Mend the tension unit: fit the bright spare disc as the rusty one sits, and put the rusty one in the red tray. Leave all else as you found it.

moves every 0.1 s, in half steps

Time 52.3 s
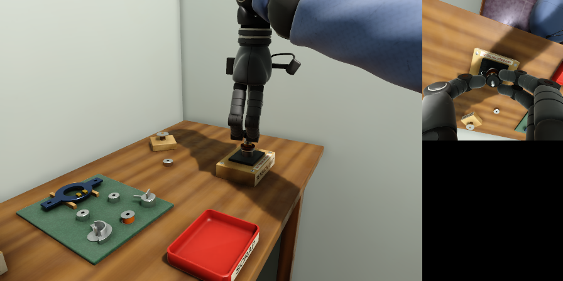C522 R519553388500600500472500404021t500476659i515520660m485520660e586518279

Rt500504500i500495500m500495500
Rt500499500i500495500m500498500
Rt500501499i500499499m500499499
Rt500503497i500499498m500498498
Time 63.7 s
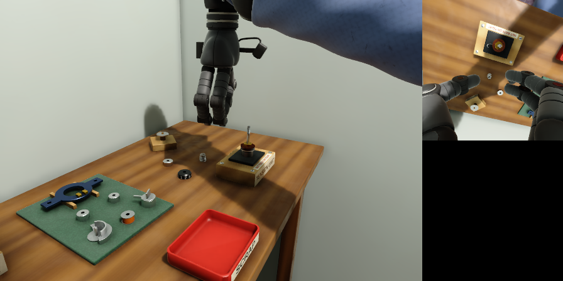C522 R505547395499600500471500404046t500465661i515533660m485535661e577511289

R570484461499500498500t500498500
R556508468t500502497
R535524481t500501501i500499500
R515526490t500502500i500497499m500498499
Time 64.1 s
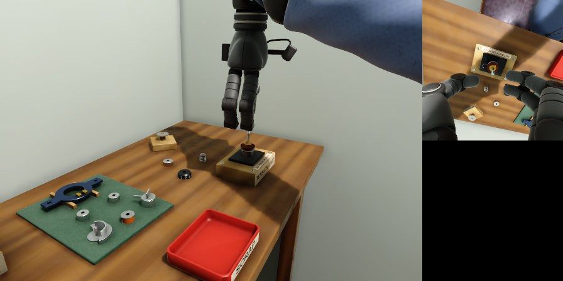C522 R517548388499600500471500404046t500464661i515532660m485532660e584517281

R503516496t500501499i500499500m500499500
Rt500503498i500499500m500498500
R498498496t500503498i500499500m500498500
Rt500501499i500501500m500501500
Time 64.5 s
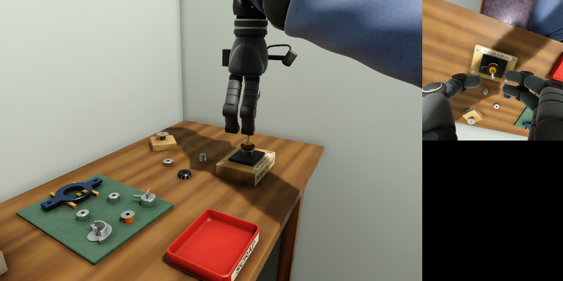C522 R517550388500600500471500404041t500467659i515531660m485530660e584517281

hold
hold
R499506498t500509500i500492500m500491500
R499516498t500502500i500499500m500499500
R499526498t500503499i500499500m500498499
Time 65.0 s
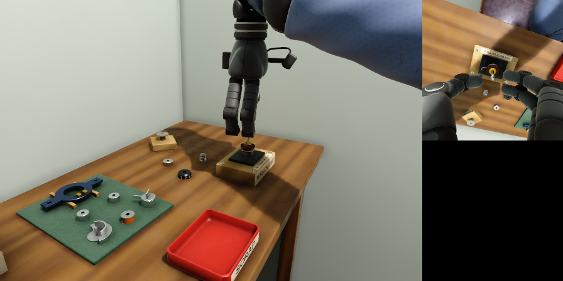C522 R517552388500600500471500404034t500471659i515528660m485527660e585517280

R497528499t500503500i500496500m500495500
R498526496t500503500i500496500m500495500
R498518496t500503500i500496500
R499510498t500503500i500496500m500496500
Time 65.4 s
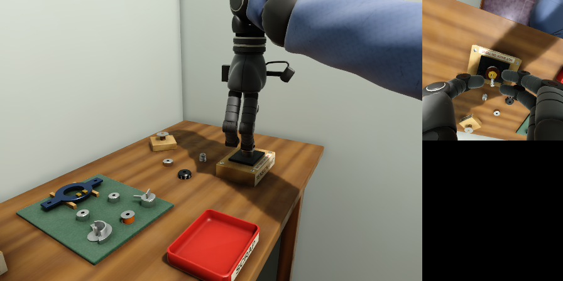C522 R517557388500600500471500404029t500473659i515526660m485524660e585518279

Rt500503500i500496500
Rt500503500i500496500
Rt500499500i500500501m500499500
Rt500502500i500498500m500497500
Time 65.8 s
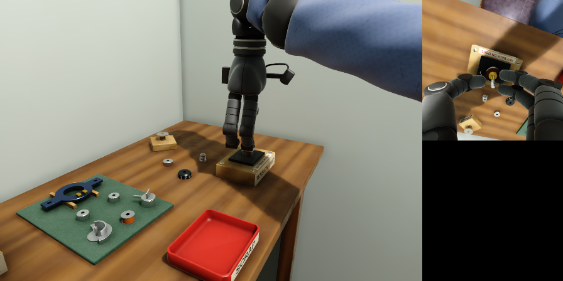C522 R517558388500600500471500404023t500476659i515522660m485521660e585518279

Rt500504500i500495500m500495500
Rt500505500
Rt500505500i500495500m500495500
Rt500504500i500495500m500495500
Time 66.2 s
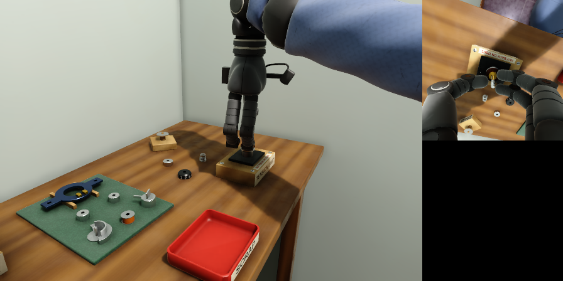C522 R517558388500600500471500404012t500481659i515516660m485515660e585518279

Rt500503500i500495500m500495500
Rt500504500i500495500m500495500
Rt500504500i500501500m500495500
Rt500499499i500501499m500495500
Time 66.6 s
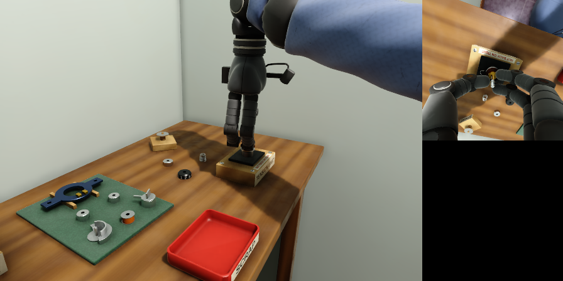C522 R517558388500600500471500404006t500484660i515515661m485509660e585518279

Rt500501498i500497498m500500499
Rt500502498i500495498m500500499
Rt500504499i500495499
R498494496
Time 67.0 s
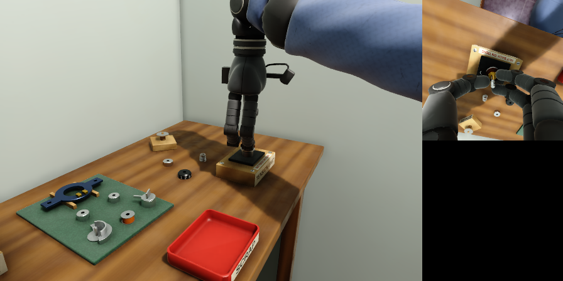C522 R517558388500600500471500404006t500483659i515515660m485509659e585518279

R498484496
R499472498
R499456498t500503498i500494497
R499444498
